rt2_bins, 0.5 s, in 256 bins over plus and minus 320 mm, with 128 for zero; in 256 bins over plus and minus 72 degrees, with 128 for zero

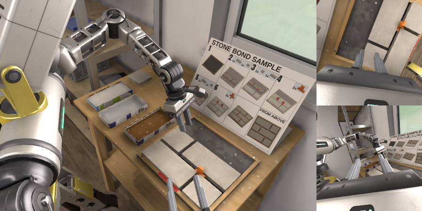R 362 -183 223, 9 98 16, 100 -9 0, 52. L 476 111 90, 22 -27 -94, -78 -62 0, 29. Base. Camera 234 -462 726, 18 73 -66, 97 -24 0

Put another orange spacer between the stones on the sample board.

0 128 128 128 128 128 128 134 127 185 127 128 128 145 188 128 128 128
